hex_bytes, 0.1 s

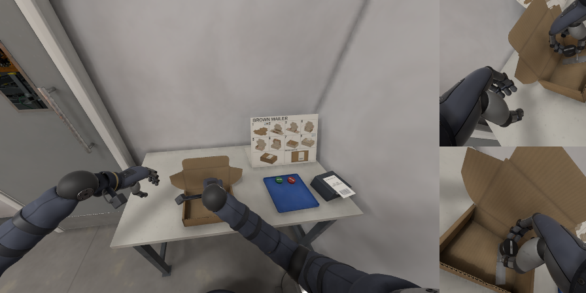R -44 564 348, -1 100 8, -12 -8 99, 33, tips 15 21 124, 24 69 125, 6 70 125, -11 43 56, -22 42 51. L -261 471 324, 8 99 15, -46 17 -87, 36, tips 15 -21 124, 21 -72 125, 4 -72 125, -12 -73 121, -27 -75 109. Base. Camera 1456, 0 64 77, 100 0 0

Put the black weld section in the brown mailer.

90580C854800800800CE28008008008008008008008008008008008008008008008008008008008008009FA800800800800800800800800800800800800800800800800800800
